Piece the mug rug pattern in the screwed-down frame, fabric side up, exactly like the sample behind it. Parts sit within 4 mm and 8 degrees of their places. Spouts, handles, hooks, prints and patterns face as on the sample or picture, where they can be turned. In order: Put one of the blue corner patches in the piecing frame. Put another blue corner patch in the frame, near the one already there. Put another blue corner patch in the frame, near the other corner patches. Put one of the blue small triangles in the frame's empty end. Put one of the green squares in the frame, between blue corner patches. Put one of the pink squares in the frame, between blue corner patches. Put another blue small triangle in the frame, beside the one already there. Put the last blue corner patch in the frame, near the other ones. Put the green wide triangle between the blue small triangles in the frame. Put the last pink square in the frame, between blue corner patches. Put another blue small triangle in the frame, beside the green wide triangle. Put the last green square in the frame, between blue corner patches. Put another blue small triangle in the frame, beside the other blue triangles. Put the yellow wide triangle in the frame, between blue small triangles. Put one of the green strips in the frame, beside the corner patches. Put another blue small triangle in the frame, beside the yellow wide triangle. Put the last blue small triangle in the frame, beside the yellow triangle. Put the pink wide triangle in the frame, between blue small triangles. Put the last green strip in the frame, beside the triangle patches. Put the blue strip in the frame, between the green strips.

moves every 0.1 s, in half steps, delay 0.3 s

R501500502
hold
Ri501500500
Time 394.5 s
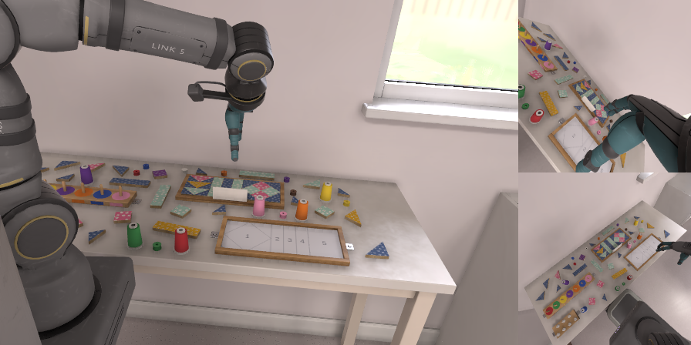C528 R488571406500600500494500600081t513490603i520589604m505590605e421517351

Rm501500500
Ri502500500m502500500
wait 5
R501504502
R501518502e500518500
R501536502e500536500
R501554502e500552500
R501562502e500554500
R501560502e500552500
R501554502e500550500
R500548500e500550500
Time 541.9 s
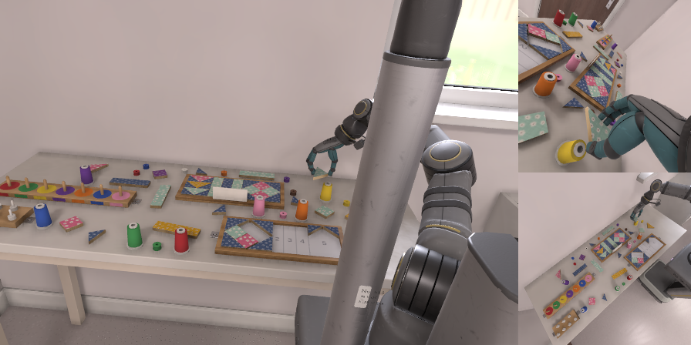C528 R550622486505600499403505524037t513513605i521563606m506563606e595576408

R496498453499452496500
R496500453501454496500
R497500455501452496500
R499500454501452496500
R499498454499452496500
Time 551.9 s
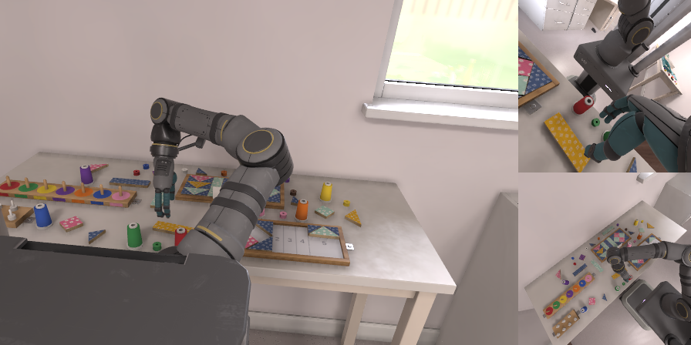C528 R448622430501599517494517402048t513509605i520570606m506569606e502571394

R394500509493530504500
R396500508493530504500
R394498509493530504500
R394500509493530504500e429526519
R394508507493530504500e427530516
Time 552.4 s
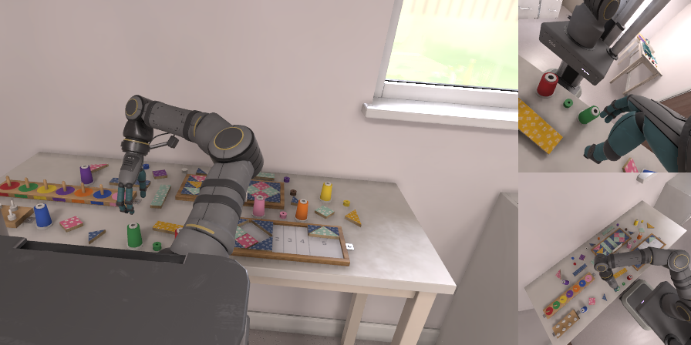C528 R426622431503599511473511404050t513508605i520571606m506570606e488573401

R396522508493530504500e429536513
R396544508493530504500
R400562507495530506500
R418562506495524506500
R441548505497518505500
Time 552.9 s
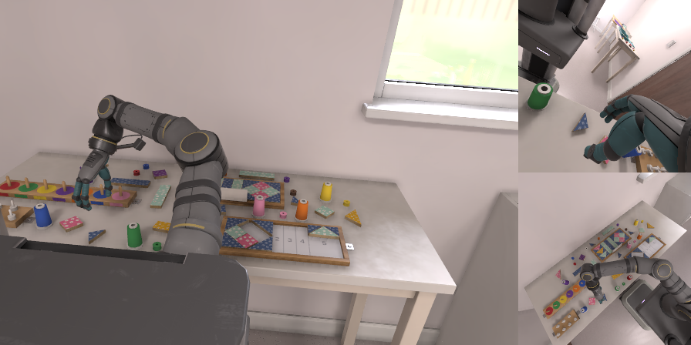C528 R403624433503600504452505413050t513508605i520571606m506570606e471579405

R470526503
hold
hold
R502498501
hold
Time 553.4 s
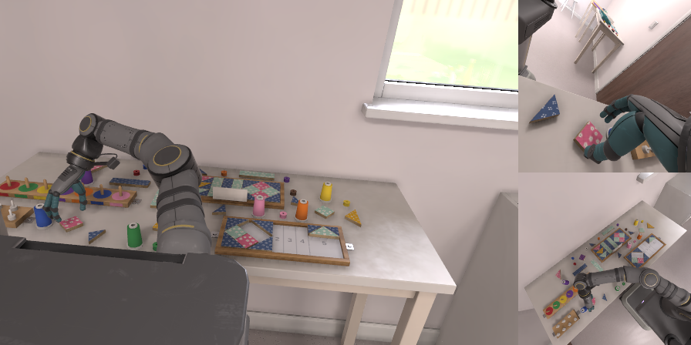C528 R386635434500600500437500422050t513508605i520571606m506570606e459587406

hold
R501510502500508500500
R499522504500516500500
R499532504
R501532502500508500500
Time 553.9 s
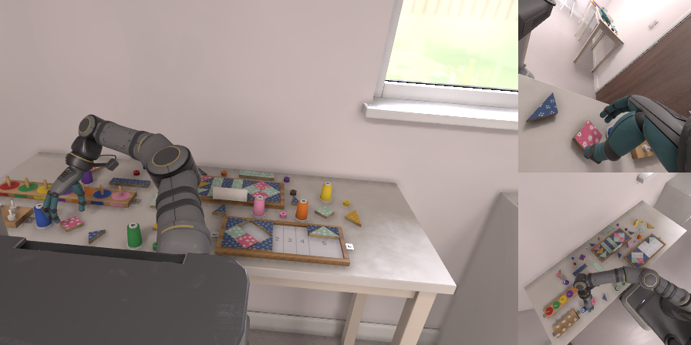C528 R385635434500600500437500422050t513508605i520571606m506570606e459587406

R502524501
R502516501
hold
hold
hold
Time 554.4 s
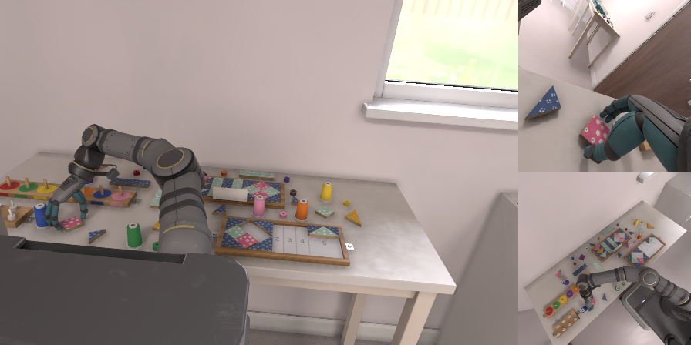C528 R385642435500600500432500427050t513508605i520571606m506570606e461589406

Rt500505500i500497500m500494500
hold
Rm500494500
Rt500504499i500496499m500494499
Ri500495499m500497499
Rt500499500i500495500m500499500
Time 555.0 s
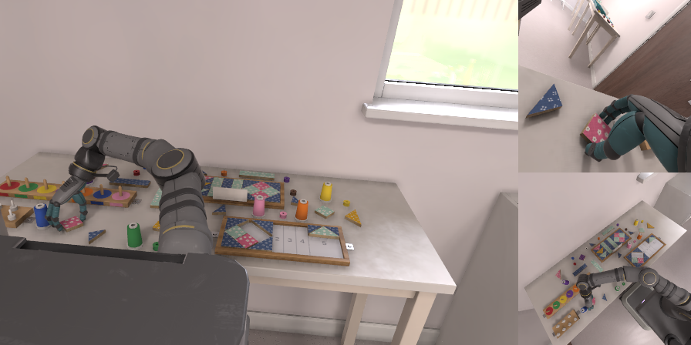C528 R385642435500600500432500427043t513512605i520568606m506566606e461589407

Ri500495500
Rt500502500i501500500m499498499
Rt500505500i500501500
Ri500501500
hold
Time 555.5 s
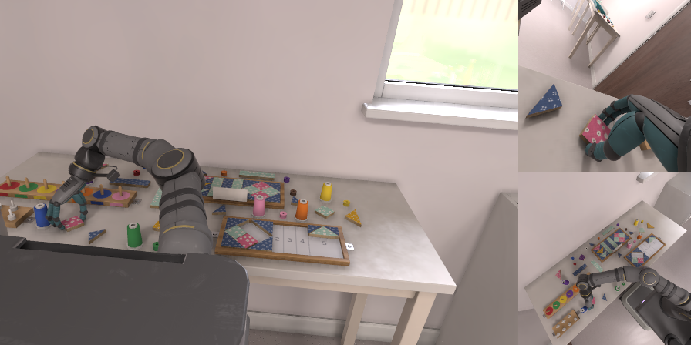C528 R385642435500600500432500427040t513510605i520563606m506564606e461589407

Ri500499500
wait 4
R502498499
hold
hold
R504472499
R508448500500502500500
R530432501501512502500
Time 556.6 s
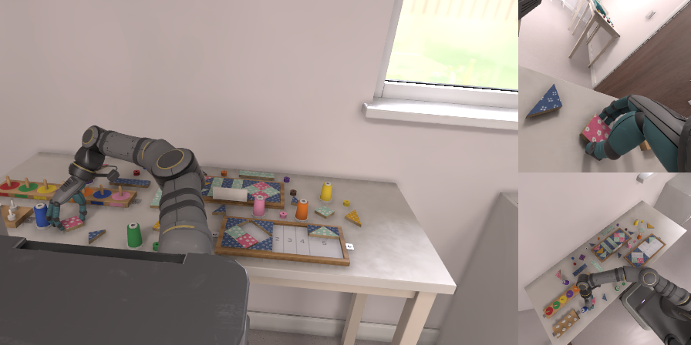C528 R385642435500600500432500427039t513512605i520564606m505564605e461589407

R553438503499522502500
R581458505497532503500e610458492
R597478504497538503500e625466485
R606494504497542503500
R608498505497544505500
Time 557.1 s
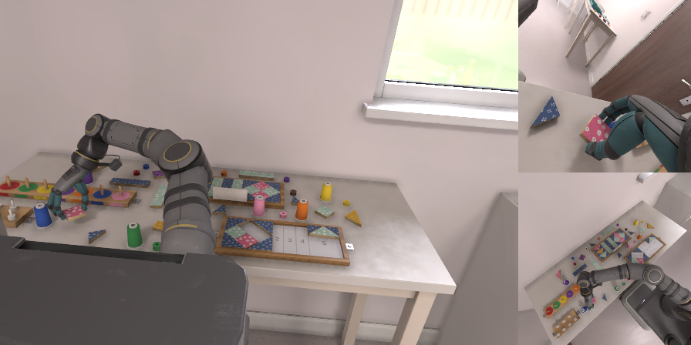C528 R389633435500600500427500431039t513512605i520564606m505564605e467583406

R608500505497544505500
R608500505497544505500
R610498504497544503500
R608498505497544503500
R608500505499542504500
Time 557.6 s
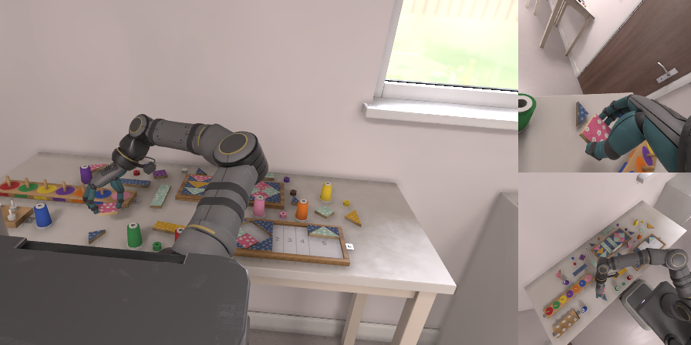C528 R411630436496600499410496457039t513512605i520564606m505564605e494575400

R607500503499542504500
R608500505499542504500
R608498505499544504500
R606500506499544504500
R607500503499544504500
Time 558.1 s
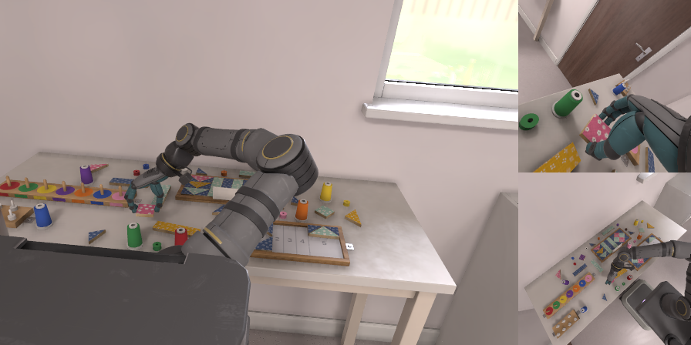C528 R435630437493600500401493489039t513512605i520564606m505564605e513570384

R606500504499544504500
R607500503501544504500e531498422
R606500506501542504500e526500425
R606500506501542504500e520500429
R606500506501544504500e513498433
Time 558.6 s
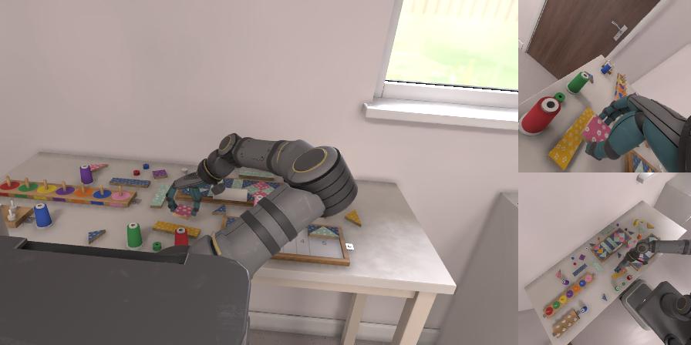C528 R456630438489599502403489520039t513512605i520564606m505564605e524567366

R606502504502544501500
R606508504502544501500
R601518503502542501500
R585528504501534504500
R561530502501524502500
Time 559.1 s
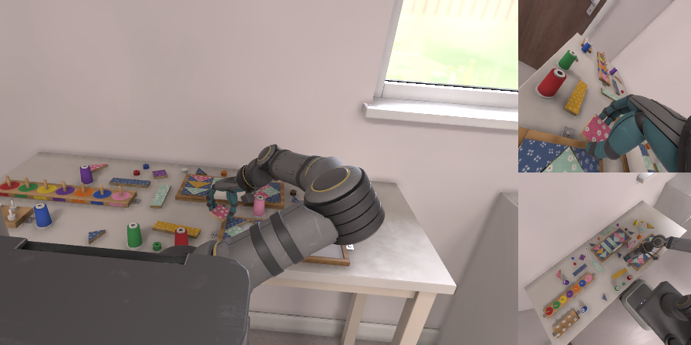C528 R482631439488599508417485553039t513512605i520564606m505564605e528567351

R534522502500514500500
hold
hold
hold
hold
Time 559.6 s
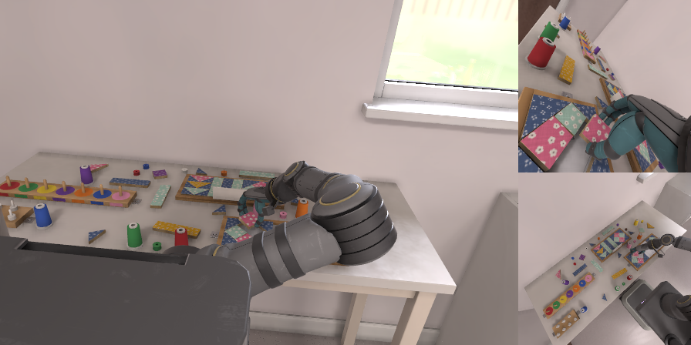C528 R499635440488599512432483571039t513512605i520564606m505564605e530569344

hold
R498500501
R497500503
hold
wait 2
R499500498501500502500
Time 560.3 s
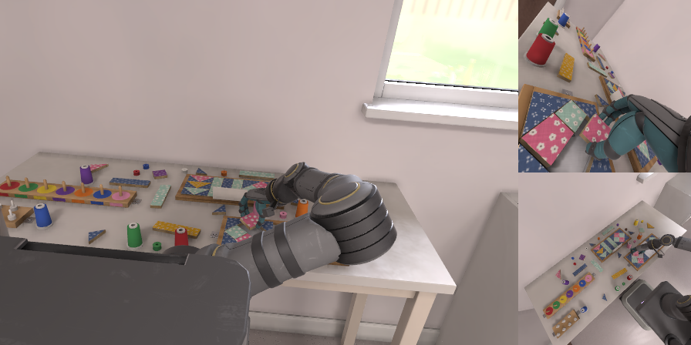C528 R499636440489599512432484572039t513512605i520564606m505564605e530568344

R499502496
R499506496499500504500
R499508498
R498512501
R498516501
R498516501
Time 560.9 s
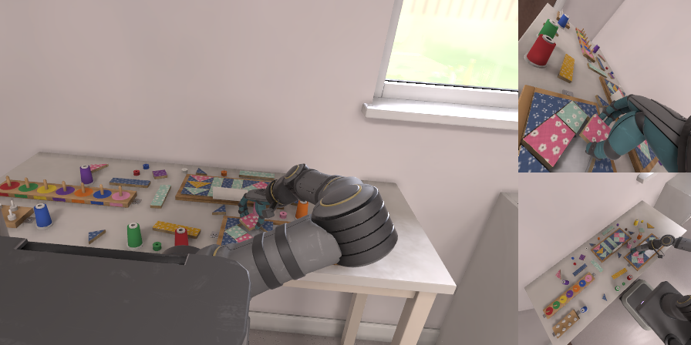C528 R498636439487598512433483572039t513512605i520564606m505564605e530569343

R500512500
R500506500
R501504502t500502500
Rt500501500m500499500
Rt500499500i500501500m500501500
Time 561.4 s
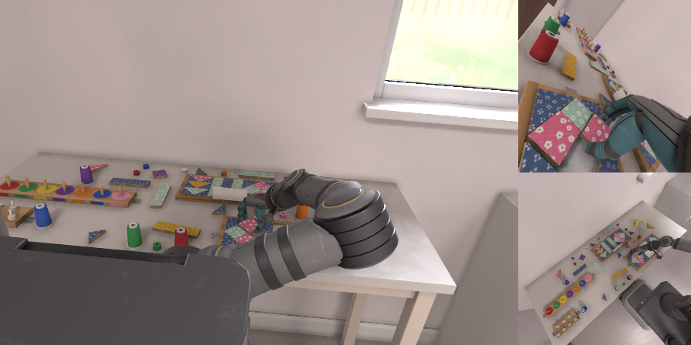C528 R498639439487598512433483572039t513512605i520564606m505564605e531570344

Rt500499500i500502500m500502500
Rt500498500i500503500m500502500
Rt500497500i500503500m500503500
Ri500504500m500504500
Rt500499500
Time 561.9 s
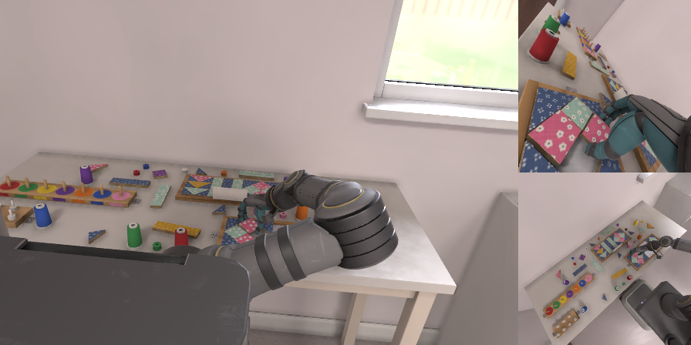C528 R498640439487598512433483572042t512511605i520566606m505565605e531571344

hold
R504498505502500499500
R505498509501500498500
R502498512
R497500509
hold
R499500502502500499500
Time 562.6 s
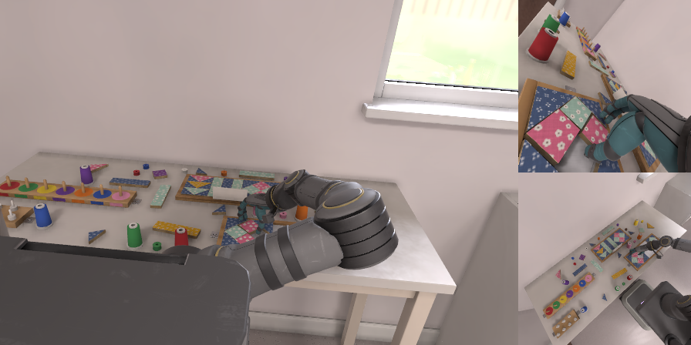C528 R499640440487598512433482572048t512509605i520570606m505569605e531571344

hold
hold
hold
R500484500
R501468498i500498500m500497500
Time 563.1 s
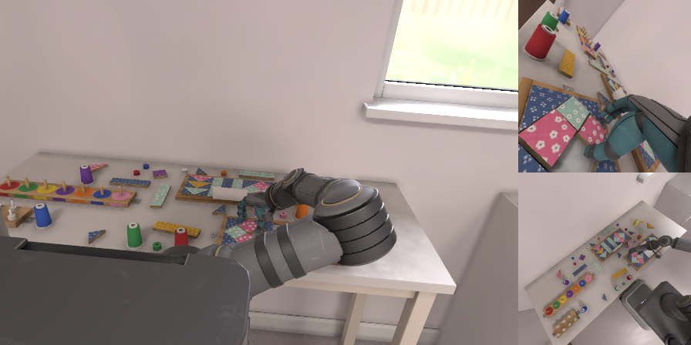C528 R498640441488598513433483572048t512509605i520570606m505569605e531571345

R501446498i500495500m500495500
R493436498
R468426499498496499500i500495500m500495500
R435428501498492499500t500502500i500499500m500499500
R402450500495488497500t500503500i500499500
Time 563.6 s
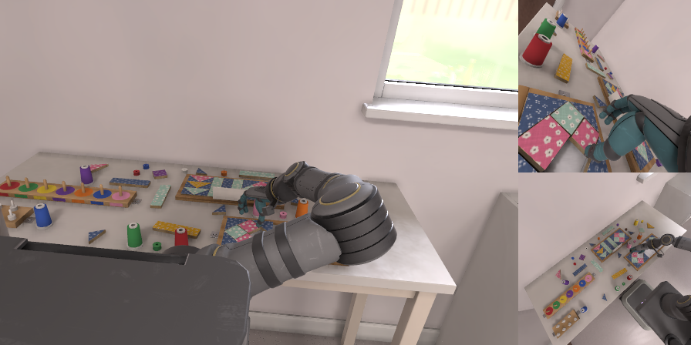C528 R498635441488598513433482572046t512509605i520568606m505567605e530569344

R381476500494486495500t500504500i500497500m500498500
R368494498494484495500t500505500
R366500499496484495500t500505500
R365500497496484495500t500503500i500498500
R367500496496484495500t500503500m500499500
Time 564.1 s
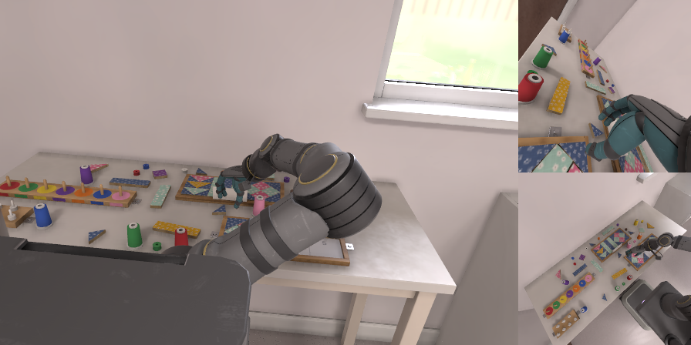C528 R481622440490599509427486567038t513512605i520563606m505563605e523560346

R368500492494484495500i500500499
R368500486497484497500i500501500m500501500
R370500479496484495500
R370498470496484495500
R373498465496484495500
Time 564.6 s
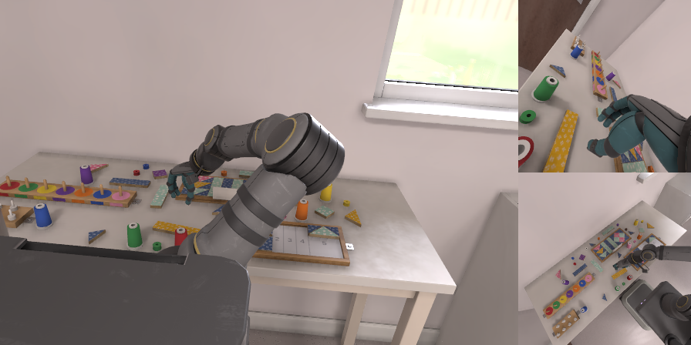C528 R451622439494600505419492558031t513517605i520560605m505561605e513552357

R373500459497484497500
R377510458497486497500
R378522457497486497500
R395544463497488497500
R415562469499490496500
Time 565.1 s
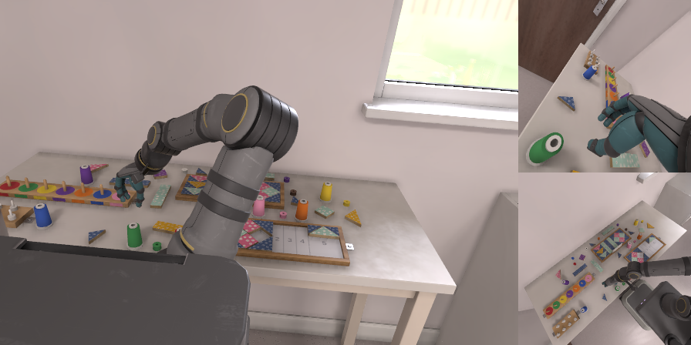C528 R423622432497600502412497548032t513517605i520562606m505562605e498546366

R448562480499494498500
R474548489
R495524497500498500500
R500510500
hold
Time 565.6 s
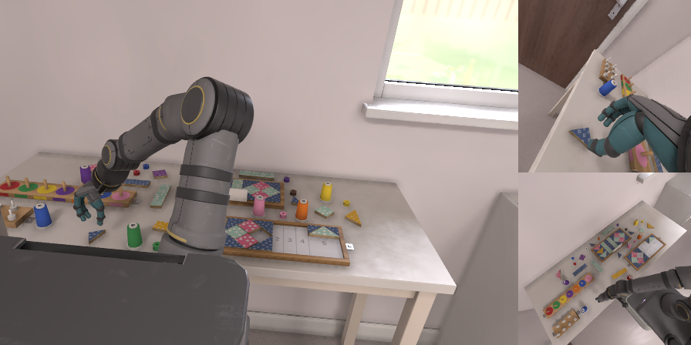C528 R404633425500600500409500541032t513517605i520562606m505562605e483546375

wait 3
R502498499
R502504499500498500500
R504516499500494500500
R502528499500492500500
R502532501
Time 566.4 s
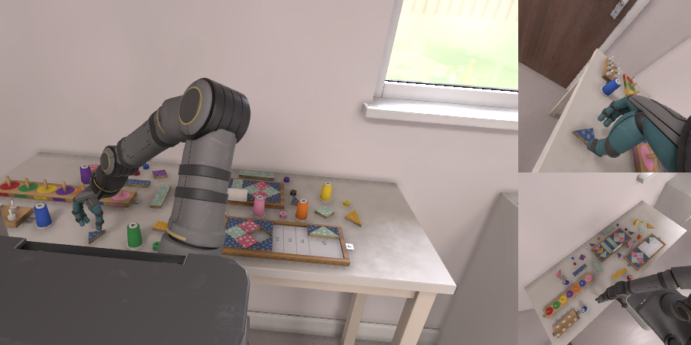C528 R403635424500600500409500541032t513517605i520562606m505562605e481546377

R502528499
R502520501
R502512499
hold
hold
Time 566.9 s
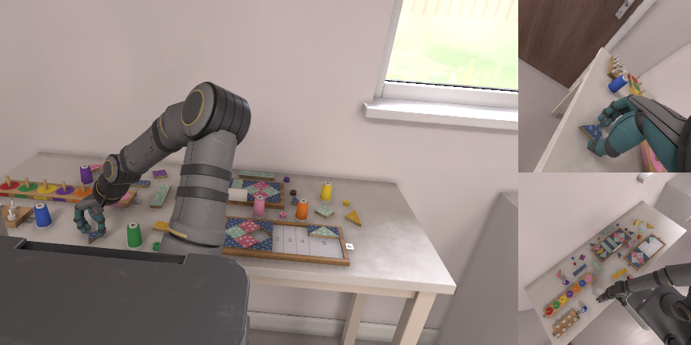C528 R403641424500600500407500537032t513517605i520562606m505562605e482549381

hold
Rt500506500i500494500m500495500
hold
Ri500494500
Rt500505500i500494500m500495500
Rt500505500i500494500m500495500
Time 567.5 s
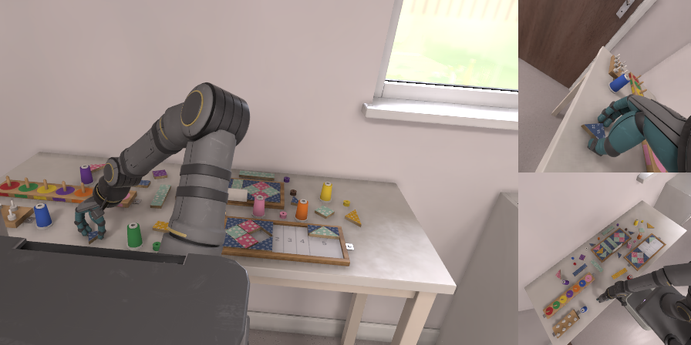C528 R403642424500600500407500537027t513520605i520559606m505560605e481549381

Rt500500499i500498500
Rt500503499i499498499m500500499
hold
Rt500505499
hold
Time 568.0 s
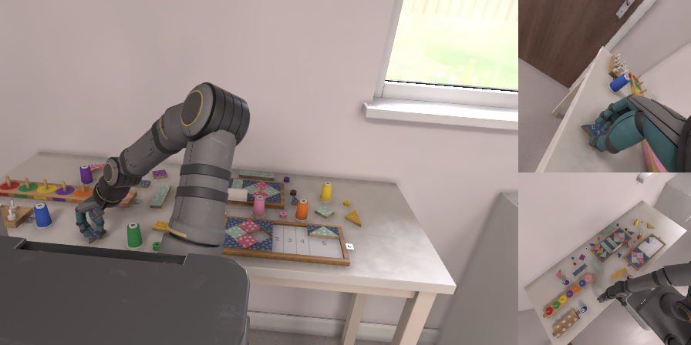C528 R403642424500600500407500537019t513522605i520553606m505555606e481549381

hold
hold
hold
hold
R502498499
hold
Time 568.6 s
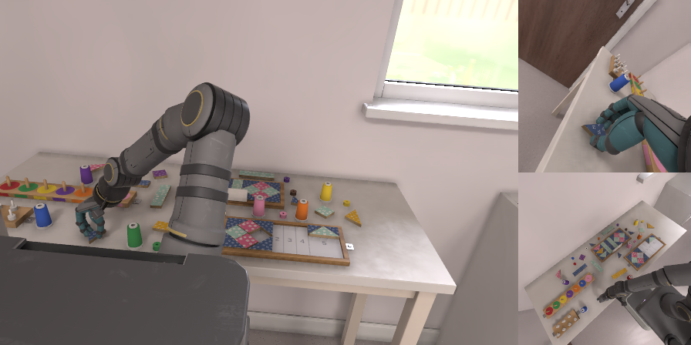C528 R403642424500600500407500537019t512523604i520554606m505556605e481549381

hold
R502500501
hold
R502496501
R502474499
R502446501
R509418503501504502500
R522406510501508502500
R550416527501518502500
R577438541501528502500
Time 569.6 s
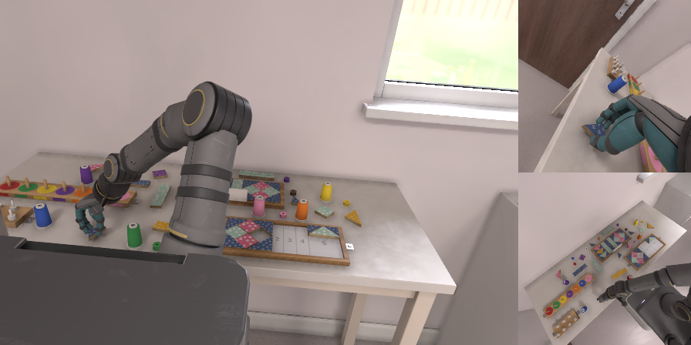C528 R404639424500600500407500538019t512523604i520554606m505556605e482548379

R602466555501536504500t501503499
R612486558501542504500
R615496561503544503500
R616500559503544503500
R617500556503544503500
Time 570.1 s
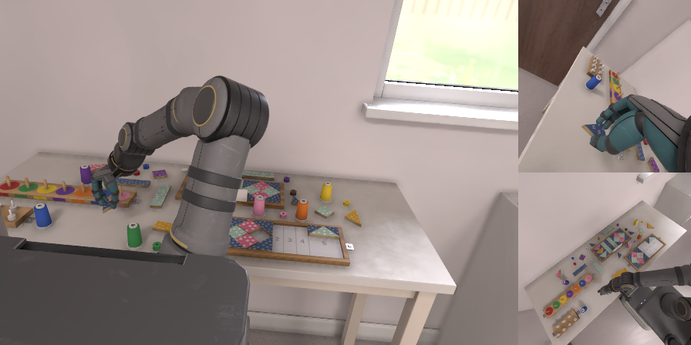C528 R415623430499600501414498551019t512524604i520554606m505556605e489543367

R619500554503544503500
R618500550504544501500
R618500546504544501500
R618500539504544501500
R619500535504546501500
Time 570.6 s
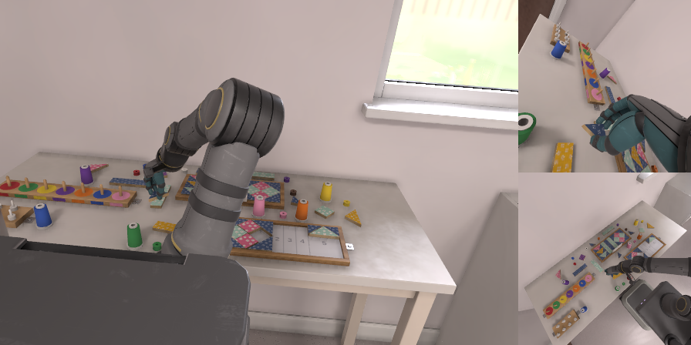C528 R441622443496600504436495576019t513523604i520554606m505556605e493542361

R619500527504546501500
R617500521504546501500
R617498515504544501500
R616500509504544501500
R616498503506544498500
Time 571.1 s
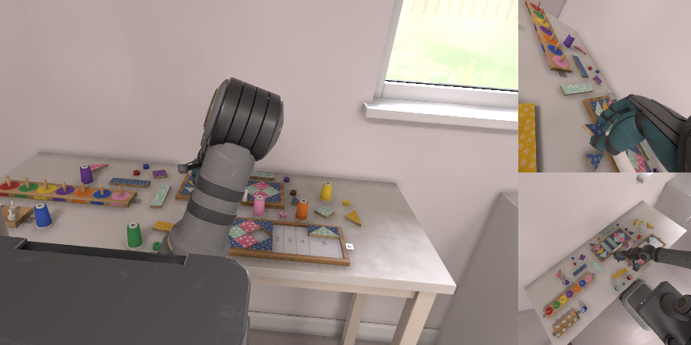C528 R467622452497600508465491593019t513523604i520554606m505556605e493541357

R614500497506546498500
R614500491506546498500
R614500484504546499500
R615500478504544499500
R613498472504544499500
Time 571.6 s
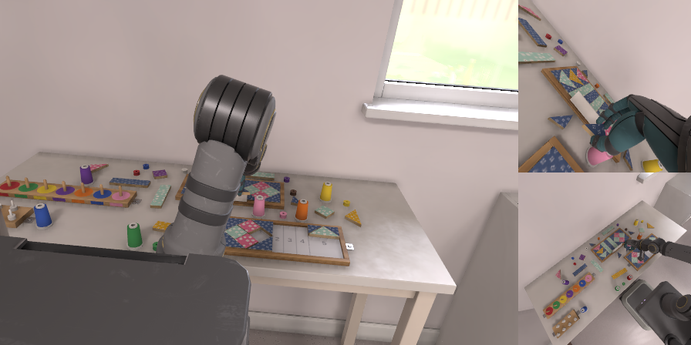C528 R490622454500599512495488599019t513523604i520554606m505556605e490540355

R612500464504546499500
R613500458503546497500
R612498449503546497500
R611500446503544497500
R600508445503540497500
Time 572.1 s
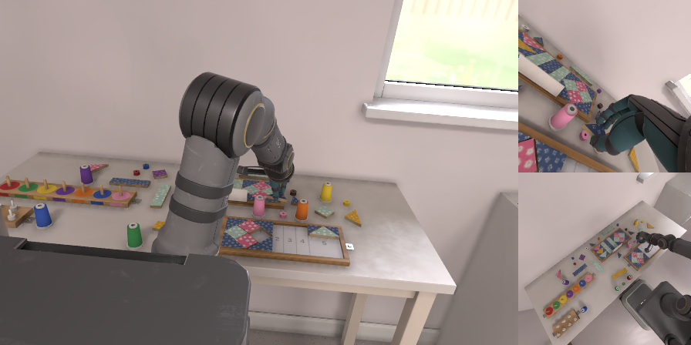C528 R518622449505599515533484593019t513523604i520554606m505556605e486539355

R589520448503536495500
R579530451501532496500
R573548453501530496500e486514558
R567562459501526498500e490522572
R546560472501516498500e494522569
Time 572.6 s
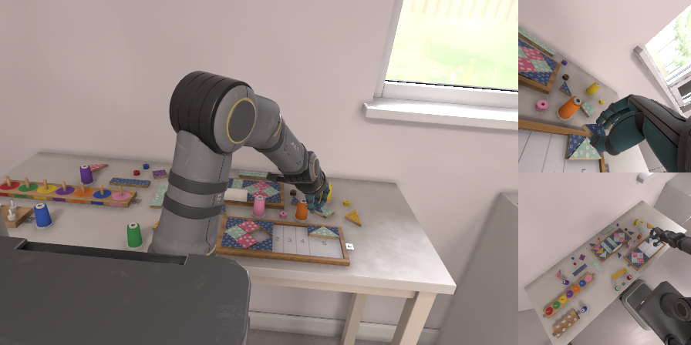C528 R540624438511598515560481578019t513523604i520554606m505556605e483539357

R525544486499508498500e496518549
R509522495e497510526
Re499506511
R500502500
hold
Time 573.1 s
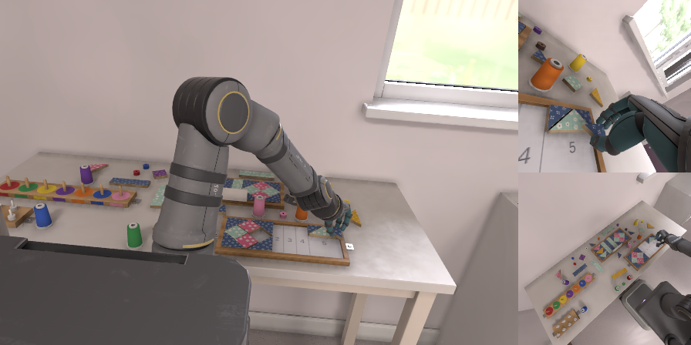C528 R552635431515598514571479567019t513523604i520554606m505556605e482543369

hold
R498504501
R498508499502500499500
R498512499
R498514501
R500512500
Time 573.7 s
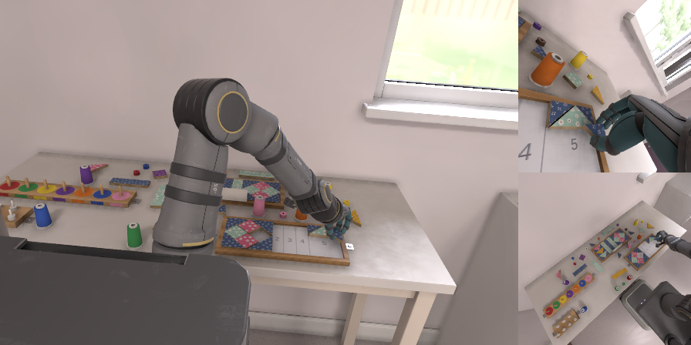C528 R553636430516598513572479567019t513523604i520554606m505556605e481543371

R500512500
hold
Rt500502500
Rt500501500i500499500
R501500502t500499500i500501500m500501500
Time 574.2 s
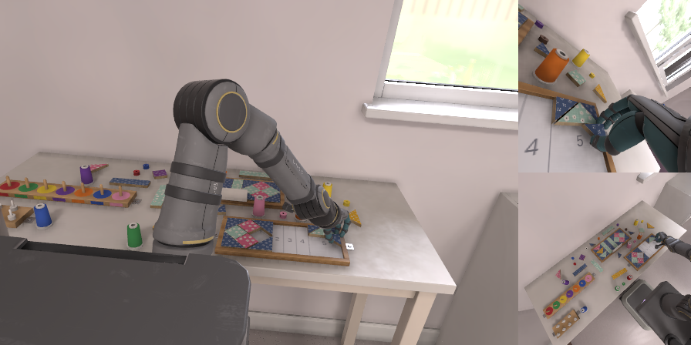C528 R552639430516598514571479567019t513523604i520554606m505556605e481544373

Rt500499500i500502500m500502500
Rt500498500i500502500m500503500
Rt500497500i500503500m500503500
Ri500504500
Ri500504500m500501500
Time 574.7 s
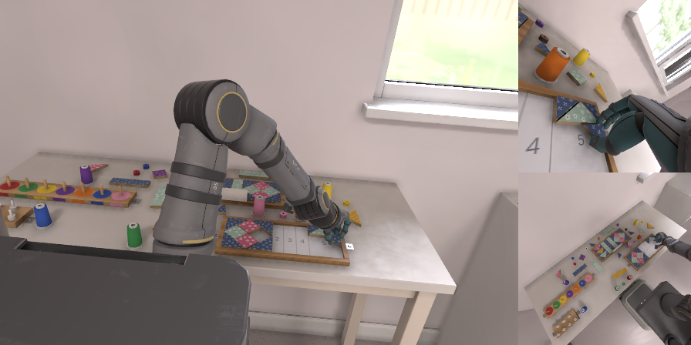C528 R552640430516598514571479567021t512522604i520555606m505557605e481545374

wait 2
Rt500499500
R504500501
R509502503
R512502505
R511500507
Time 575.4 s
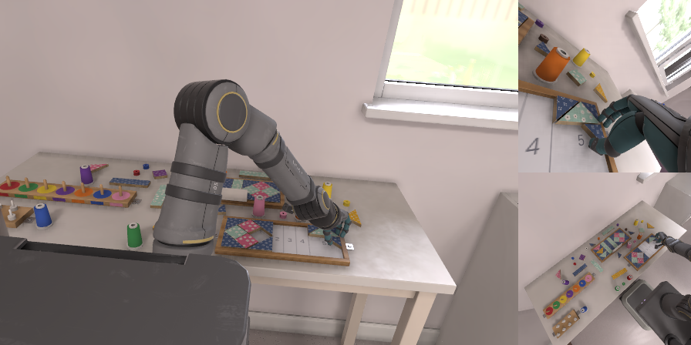C528 R552640430516598514571479567028t512519604i520560606m505560605e481545374

hold
R504498505
hold
R501500502
hold
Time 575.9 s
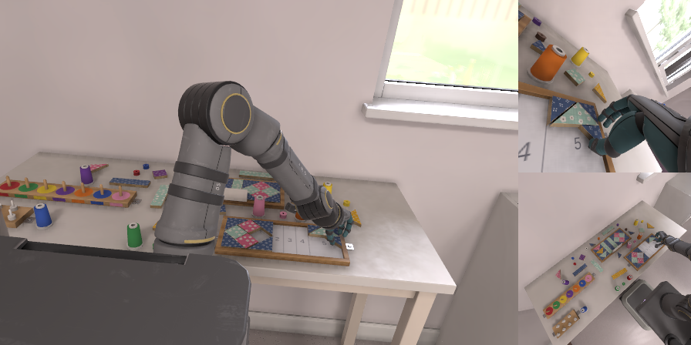C528 R554640431516598514571479567029t512519604i520560606m505560605e482545374

hold
hold
hold
R499484498
R498468499t500497500i500502499m500503500
